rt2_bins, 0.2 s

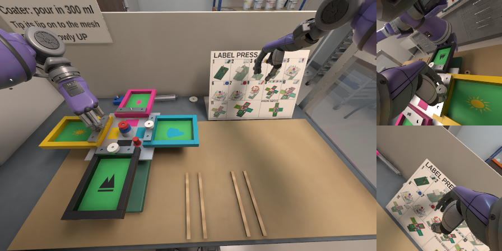R 618 -304 228, 0 0 -100, 97 25 0, 39, tips 15 20 124, 24 73 125, 6 74 125, -10 40 66. L 462 288 153, 0 -1 -100, 76 65 -1, 21, tips 18 -29 124, 23 -66 126, 5 -64 125, -10 -43 56. Base. Head -2 50. Camera 177 -3 463, 65 -3 -76, -4 -100 0

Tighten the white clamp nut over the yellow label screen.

0 128 128 128 128 128 128 150 128 128 128 128 128 128 128 128 128 128 128 128 128 127 128 129 126 43 240 127 127 128 128 129 128 128 128 128 128 128 128 128 128 128 128 128
